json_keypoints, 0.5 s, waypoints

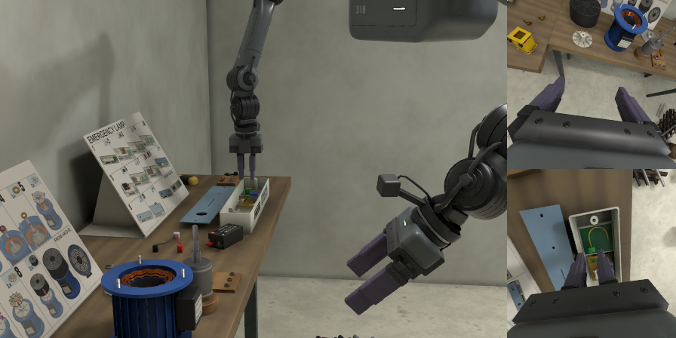R 142 -564 905, -2 -3 -100, -82 57 0, 23. L 466 463 1012, 54 -48 -69, -58 -81 11, 94. Base. Camera 974 1170 1383, -43 -87 -23, -90 45 -2
{"right": {"points": [144.6, -560.5, 1024.9, 160.1, -575.9, 904.9, 124.8, -551.4, 904.9]}, "left": {"points": [400.7, 521.1, 1094.7, 432.5, 417.5, 1017.9, 498.8, 509.4, 1005.9]}, "base": [0.0, 0.0, 0.000]}

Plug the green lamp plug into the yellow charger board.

{"right": {"points": [140.4, -567.5, 1019.9, 158.3, -580.0, 900.0, 123.0, -555.5, 899.9]}, "left": {"points": [401.1, 521.4, 1094.7, 432.9, 417.8, 1017.8, 499.2, 509.7, 1005.8]}}
